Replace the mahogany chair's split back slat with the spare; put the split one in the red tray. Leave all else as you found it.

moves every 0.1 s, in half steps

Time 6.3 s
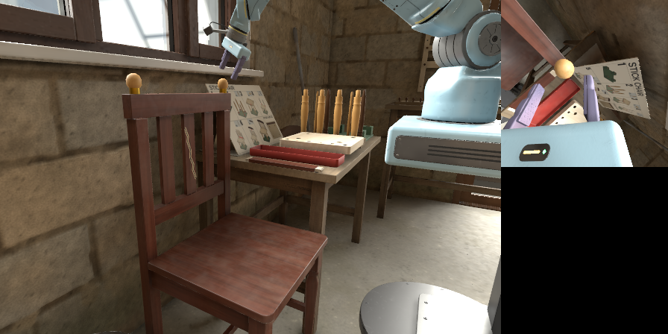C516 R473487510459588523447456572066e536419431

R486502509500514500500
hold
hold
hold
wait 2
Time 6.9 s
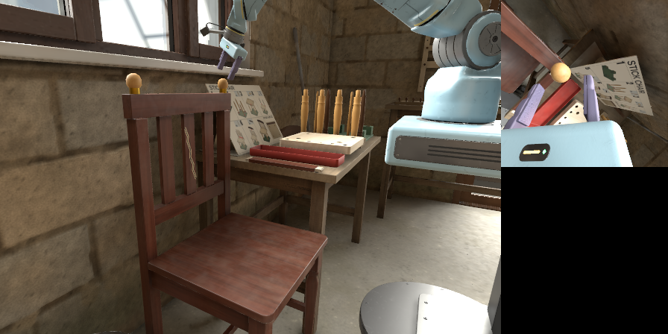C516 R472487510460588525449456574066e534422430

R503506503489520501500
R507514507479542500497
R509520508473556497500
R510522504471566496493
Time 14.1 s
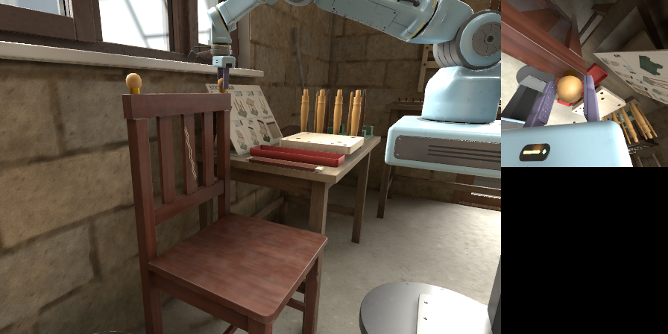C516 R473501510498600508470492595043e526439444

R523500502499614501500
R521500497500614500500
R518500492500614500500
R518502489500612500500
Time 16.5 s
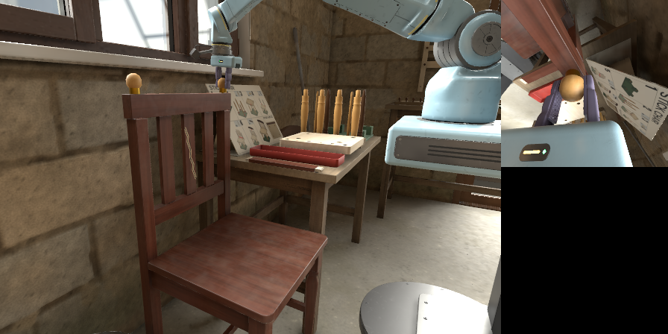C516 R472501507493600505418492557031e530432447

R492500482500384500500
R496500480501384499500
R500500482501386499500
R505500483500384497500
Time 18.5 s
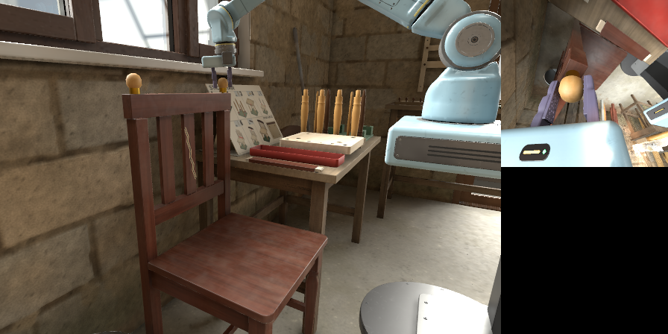C516 R480501505507600502598492519041e545421472

R504500496499522499500
R505500491500548500500
R501500484500578500500
R498500482500602500500
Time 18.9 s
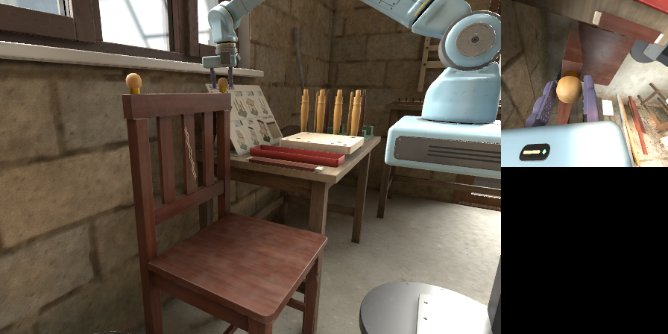C516 R480501504508600499599492486042e544420471

R490500481500612500500e484502470
R489500482499614501500e483502468
R484500485499614501500
R482500490500614500500
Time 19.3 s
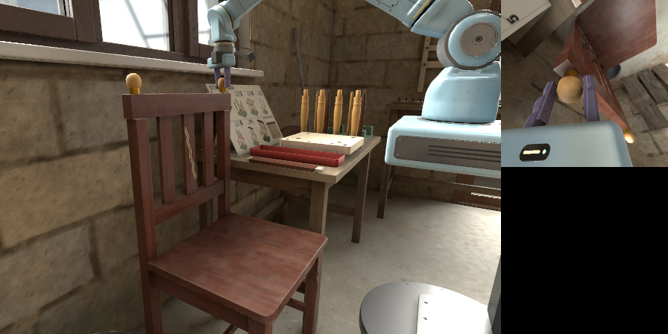C516 R478501500504600493554492416042e541421465

R480500493500614500500
R480500495500614500500
R479500503500614500500
R479500505500616500500
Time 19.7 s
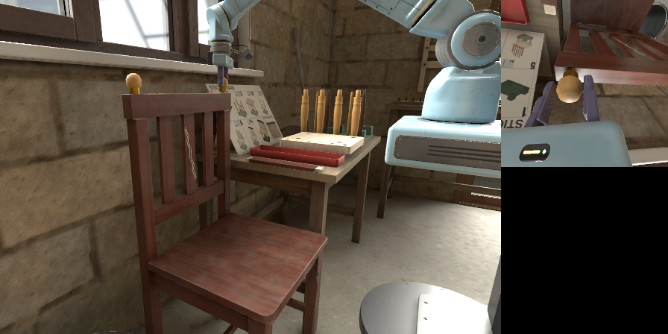C516 R473501499498600492472492404042e538423460

R482500511499614501500
R485500514499610501500e481518473
R488500516500608500500
R491500516500610500500
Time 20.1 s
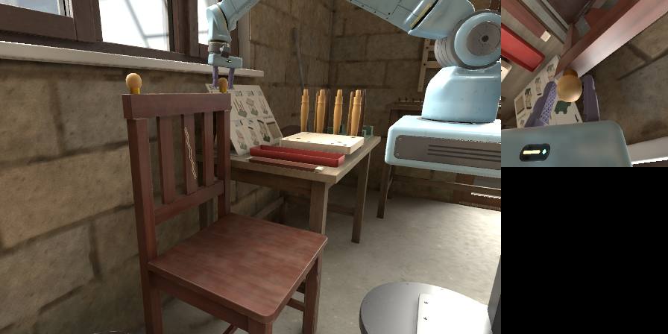C516 R470501502493600496410492456042e534427454

R498500520500612500500
R501500520500612500500
R504502520500614500500
R507502519500614503500e481530473
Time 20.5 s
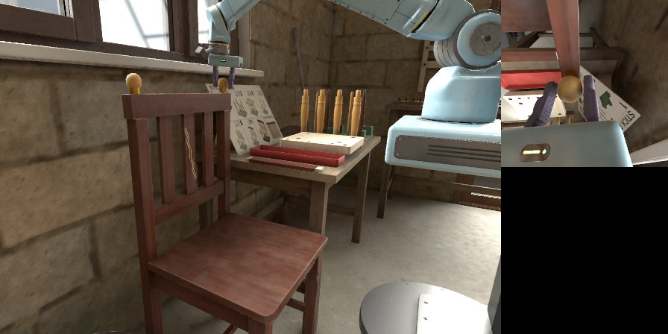C516 R470501506493600503408492538042e530432449

R512500516500616503500e481532473
R516500512500616500500e484532475
R520500510500616500500e485532478
R519500506500614500500
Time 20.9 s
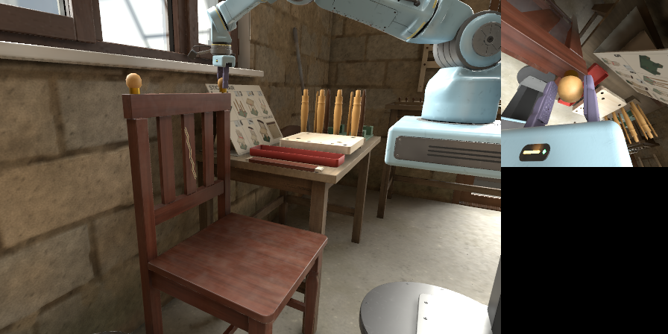C516 R473501509498600508470492595042e527439444

R521502500499614501500
R521502497500614500500
R519500493501614501500
R516500488501610501500
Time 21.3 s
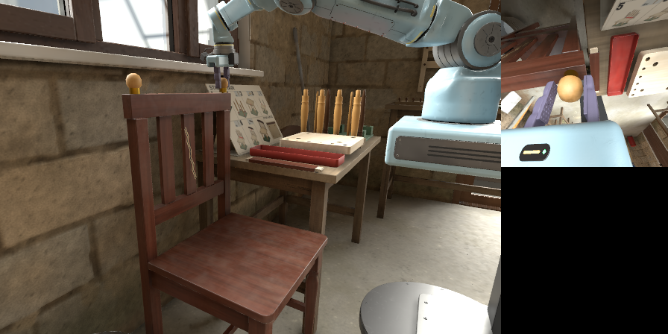C516 R478501509504600507552492585042e524445440

R512500487500594500500e491530486
R506502490500570500500e491528492
R501502493500540500500
hold
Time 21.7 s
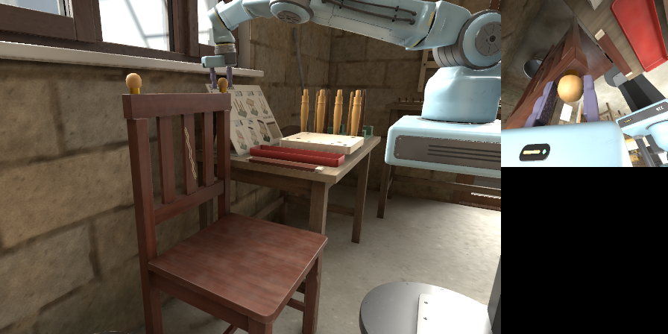C516 R479501507507600504588492546042e522450438

hold
R499500499500498500485
R497500500500496500500
R496500502500476500500
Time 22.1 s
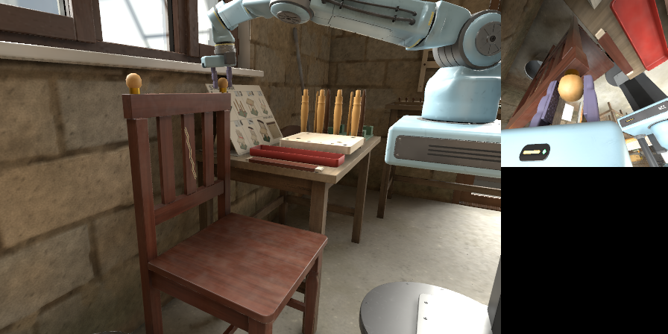C516 R479501507507600504588491547033e522450438

R493500505500452500500
R491500508500422500500
R486500509500398500500
R482500508500386500490
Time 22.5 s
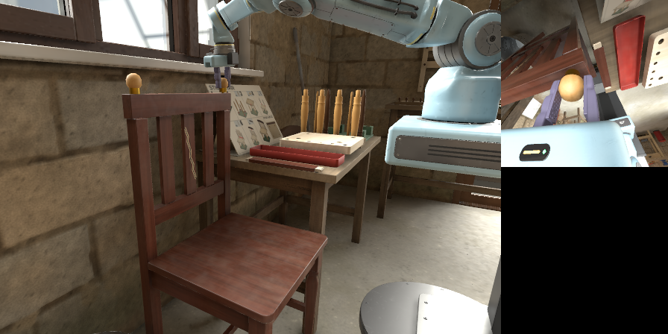C516 R478501508504600507553492585032e524445439

R480500504499382499500e514468515
R479500500500382497500e512470516
R480500495501384499500e514466518
R481500491500384500500e515466519
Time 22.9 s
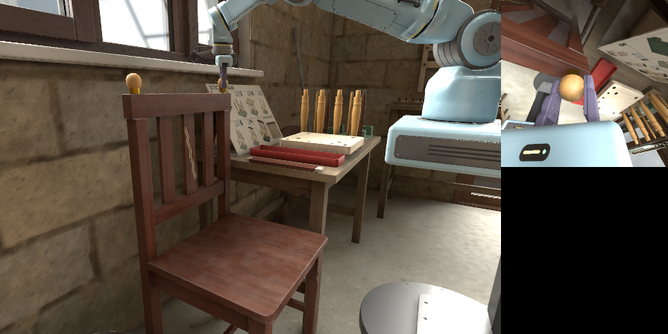C516 R474501509498600508470492595032e527438443

R482500490500382500500
R485500487500382500500
R488500484500384500500
R493500481500384500500
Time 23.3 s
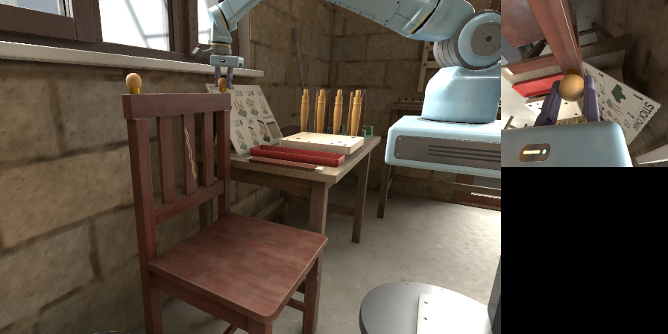C516 R471501507493600503408492539032e531431448

R496500480500382500500
R500500479500382500500e517478523
R505500480501382499500
R509500481501382499500
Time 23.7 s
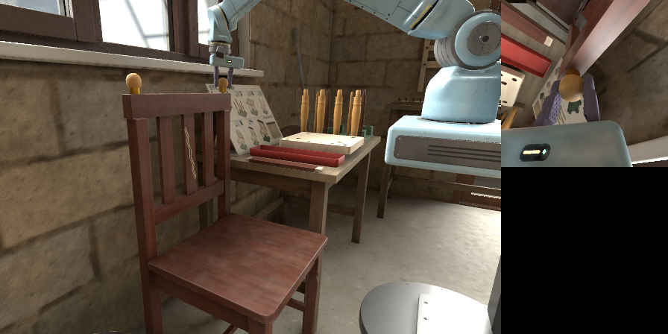C516 R471501503493600496411492455032e534426454

R513500485500384500500
R516500488500384497500
R518500492500384497500
R520500496501384499500
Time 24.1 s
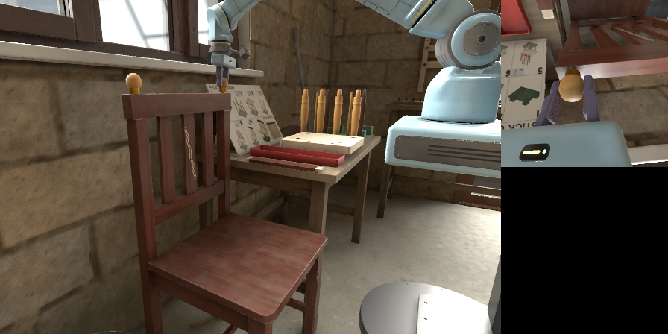C516 R474501500498600492475492403032e538423461

R520500499501382499500
R520500505501384499500e511494521
R517500508501384499500e510496519
R516500512501384499500e513496522
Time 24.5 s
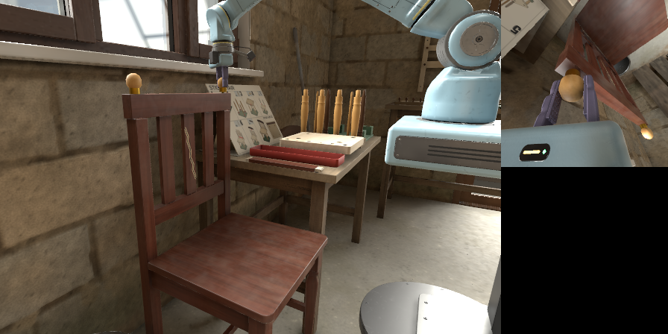C516 R477501501505600494558492419032e541422465

R514500515500384500500e513496525
R508500518500386500500
R505500518501392499500
R502500515501412499500
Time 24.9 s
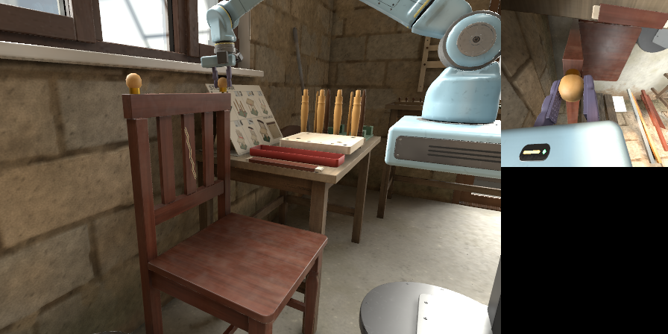C516 R479501503508600499599492490032e544421470

R501500514501436499511
R502500510501464499500
R502500504500492500500
R504500496500520503500
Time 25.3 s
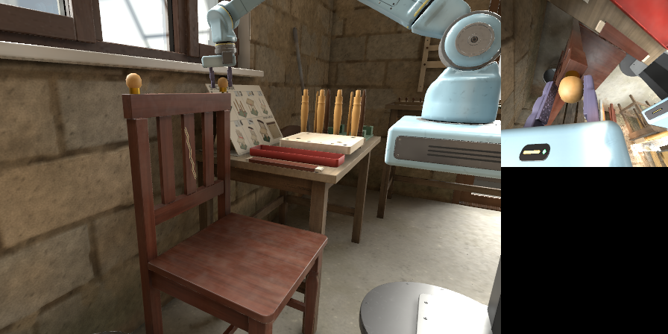C516 R480501505508600502598492519043e545421472

R504500493502542507500
R501502487504566514500
R498504485505586518500
R493502483505598521500
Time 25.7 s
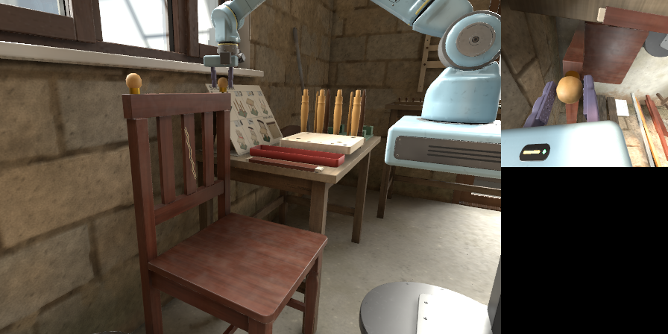C516 R480501503500600503596501473043e546416468

R489504485504598522500e496478453
R487504488503598524500e493482448
R484502491501598525500e488488447
R483500495503598527500e485494444
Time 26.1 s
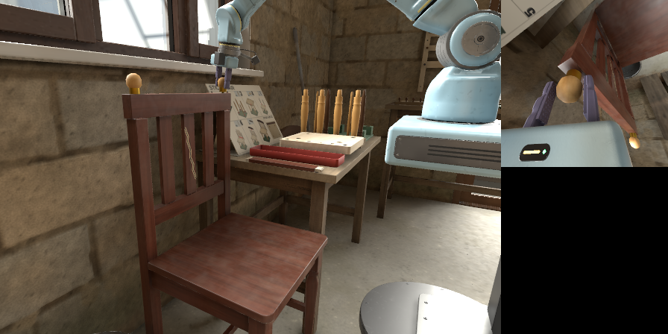C516 R477502500487599510552515416043e545412458

R481500497503598527500
R480500498502596528500
R482500502502598531500
R482498505502596531500
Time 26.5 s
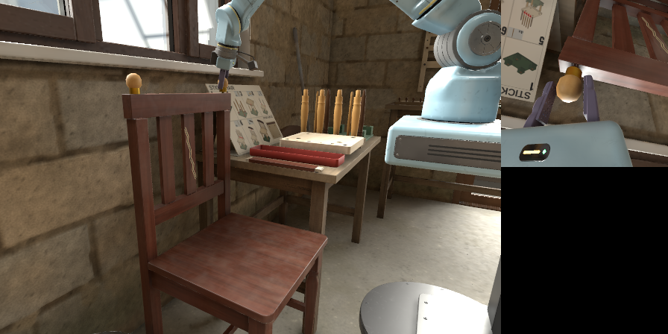C516 R473502500479595525479520404043e541414445

R485498508502594531500
R485496511502592534500
R488496513502588534500e468550431
R494496510502572528500
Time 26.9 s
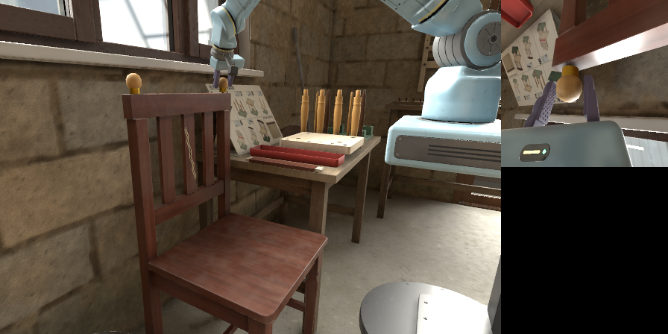C516 R470501503480589541419508442043e534422431

R498496509503550521460
R503496508501526511460
R504500504499506504460
R501500499500482500465
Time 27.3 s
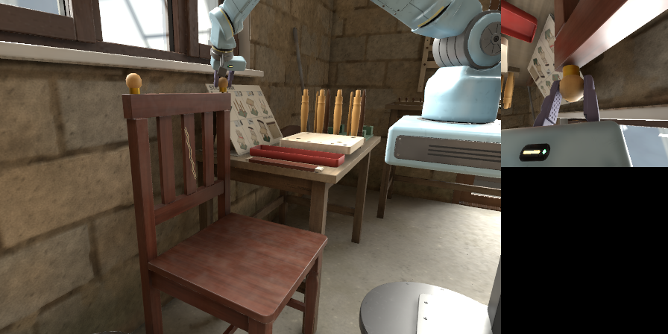C516 R471501505481587546407500463032e532426426

R500502494501462499500
R501502493500444500500
R502504491499434499500
R502504491500430497500
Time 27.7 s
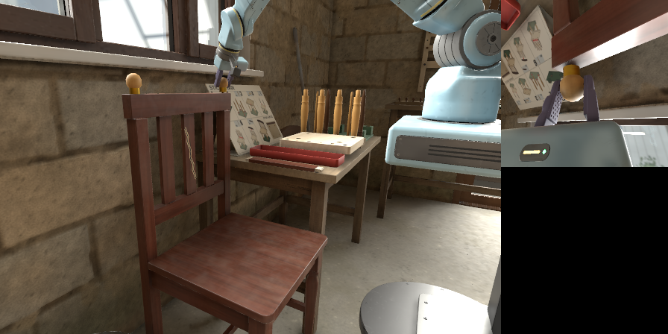C516 R471501503465587536427499432031e540413438

R504504493501432499500
R505504491501434499500
R507504493503434497500
R508504494503430497500
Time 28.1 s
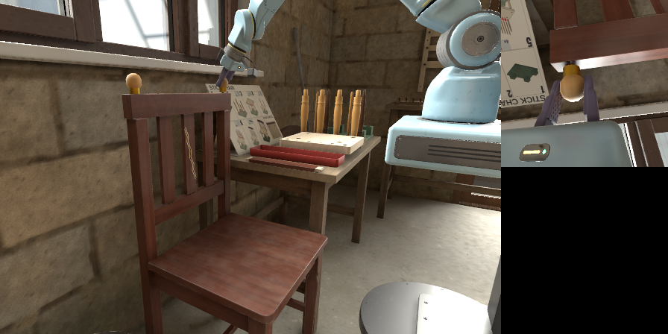C516 R472500501452586515468499405031e552406461

R508504497503430497500
R510504498503426497500
R513504498501416499500
R511504499500420500500e524534575
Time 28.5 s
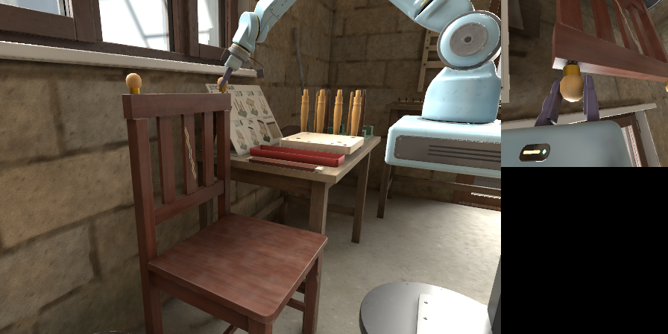C516 R474500500452587488523500403031e561409481

R510504501500436500500
R507502501501460499500
R504498501
R501492501500496500500
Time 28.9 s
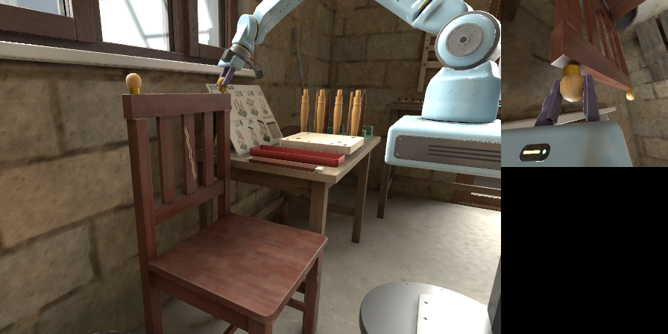C516 R476500500458587474552500415031e563413488

R501488501
R501490501
hold
R500498500
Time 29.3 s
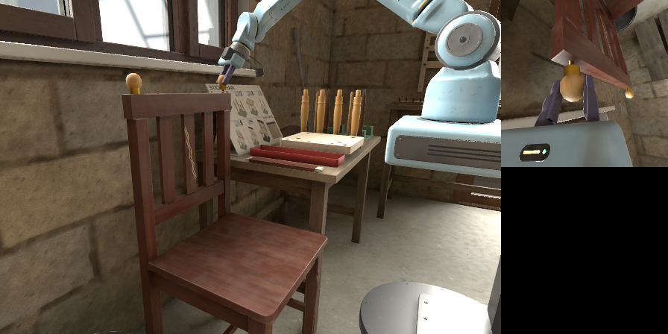C516 R476498500458587474552500415031e563412488

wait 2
R500494500
R500484500
R507482495500512500500
R516488488500534500500
